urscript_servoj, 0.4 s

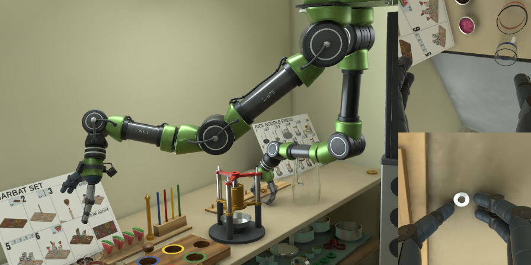R joints 27 -3 87 20 -48 148, 466 -381 17, 0 1 -100, -100 6 0, 25, tips 0 -22 146, 12 19 146, -12 20 147. L joints 20 45 58 -27 -101 -46, 728 506 276, 47 14 -87, -80 49 -35, 126, tips 0 75 145, 12 -74 147, -12 -74 147. Torso joints 752. Base. Camera -213 1584 744, 44 -88 -20, -90 -43 -5
servoj([0.4662, -0.0582, 1.5145, 0.3529, -0.8347, 2.5856]) # right
rq_move(205) # right
set_thumb([0.000, -0.022, 0.146]) # right
set_index([0.012, 0.019, 0.146]) # right
set_middle([-0.012, 0.020, 0.147]) # right
servoj([0.3503, 0.7899, 1.0052, -0.4765, -1.7684, -0.8087]) # left
rq_move(0) # left
set_thumb([0.000, 0.075, 0.145]) # left
set_index([0.012, -0.074, 0.147]) # left
set_middle([-0.012, -0.074, 0.147]) # left
set_torso([0.752])
set_base([0.000, 0.000, 0.0000])

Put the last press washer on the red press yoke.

servoj([0.4681, -0.0574, 1.5348, 0.3474, -0.8560, 2.5933]) # right
rq_move(224) # right
set_thumb([0.000, -0.017, 0.146]) # right
set_index([0.012, 0.014, 0.146]) # right
set_middle([-0.012, 0.015, 0.147]) # right
servoj([0.3503, 0.7896, 1.0062, -0.4766, -1.7689, -0.8091]) # left
set_base([0.000, 0.000, -0.0002])
